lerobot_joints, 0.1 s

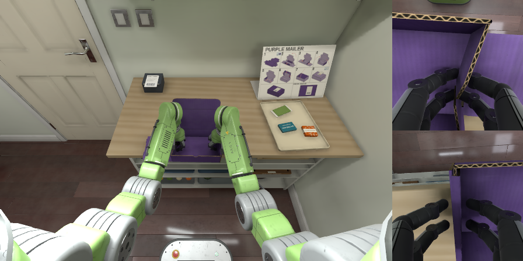R joints -11 7 30 72 134 125 59, 556 -112 39, 14 0 -99, 3 100 0, 25, tips 18 -21 145, 18 20 145, -18 20 146, -18 -21 146. L joints -12 22 13 69 134 129 56, 565 98 16, 1 0 -100, -1 100 0, 0, tips 17 9 145, 18 -5 145, -18 -7 146, -18 7 145. Torso joints 740. Base. Head 0 53. Camera 104 0 759, 60 0 -80, 0 -100 0
{"right_j1.pos": -11.1, "right_j2.pos": 6.6, "right_j3.pos": 29.9, "right_j4.pos": 71.9, "right_j5.pos": 134.3, "right_j6.pos": 125.1, "right_j7.pos": 58.5, "right_grip.pos": 20, "right_thumb_x.pos": 18.5, "right_thumb_y.pos": -20.6, "right_thumb_z.pos": 145.3, "right_index_x.pos": 18.4, "right_index_y.pos": 20.0, "right_index_z.pos": 145.3, "right_middle_x.pos": -18.4, "right_middle_y.pos": 20.1, "right_middle_z.pos": 145.6, "right_ring_x.pos": -18.4, "right_ring_y.pos": -20.9, "right_ring_z.pos": 145.6, "left_j1.pos": -11.6, "left_j2.pos": 21.5, "left_j3.pos": 13.1, "left_j4.pos": 68.7, "left_j5.pos": 133.8, "left_j6.pos": 128.7, "left_j7.pos": 56.2, "left_grip.pos": 0, "left_thumb_x.pos": 17.4, "left_thumb_y.pos": 8.6, "left_thumb_z.pos": 145.0, "left_index_x.pos": 18.4, "left_index_y.pos": -4.9, "left_index_z.pos": 145.0, "left_middle_x.pos": -18.4, "left_middle_y.pos": -6.9, "left_middle_z.pos": 145.6, "left_ring_x.pos": -18.4, "left_ring_y.pos": 6.6, "left_ring_z.pos": 145.2, "t1.pos": 740.3, "forward.pos": 0.0, "left.pos": 0.0, "turn_left.pos": 0.0, "pan.pos": 0.1, "tilt.pos": 52.9}

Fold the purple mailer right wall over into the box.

{"right_j1.pos": -11.2, "right_j2.pos": 6.7, "right_j3.pos": 31.3, "right_j4.pos": 71.8, "right_j5.pos": 132.8, "right_j6.pos": 127.5, "right_j7.pos": 57.0, "right_grip.pos": 25, "right_thumb_x.pos": 18.5, "right_thumb_y.pos": -23.2, "right_thumb_z.pos": 146.3, "right_index_x.pos": 18.4, "right_index_y.pos": 24.0, "right_index_z.pos": 146.3, "right_middle_x.pos": -18.4, "right_middle_y.pos": 23.1, "right_middle_z.pos": 146.7, "right_ring_x.pos": -18.4, "right_ring_y.pos": -23.8, "right_ring_z.pos": 146.9, "left_j1.pos": -11.4, "left_j2.pos": 22.0, "left_j3.pos": 11.9, "left_j4.pos": 67.7, "left_j5.pos": 135.1, "left_j6.pos": 126.9, "left_j7.pos": 57.4, "left_grip.pos": 0, "left_thumb_x.pos": 18.5, "left_thumb_y.pos": -3.1, "left_thumb_z.pos": 139.7, "left_index_x.pos": 18.4, "left_index_y.pos": 12.4, "left_index_z.pos": 136.3, "left_middle_x.pos": -18.4, "left_middle_y.pos": 11.9, "left_middle_z.pos": 136.5, "left_ring_x.pos": -18.4, "left_ring_y.pos": -12.0, "left_ring_z.pos": 136.0, "t1.pos": 739.6, "forward.pos": 0.0, "left.pos": 0.1, "turn_left.pos": 0.0, "pan.pos": 0.1, "tilt.pos": 52.9}
